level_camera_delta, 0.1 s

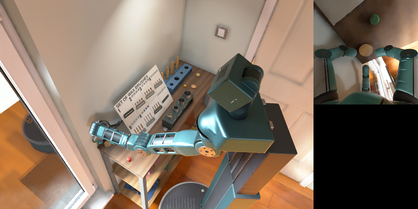R -289 1193 711, 0 100 0, -6 0 -100, 49, tips 0 -33 138, 29 17 138, -29 17 138. Base. Camera 1233, 1 77 64, 100 -1 0

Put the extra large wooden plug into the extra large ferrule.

R500502500500500500501t500500500i500500500m500500500 B500500500
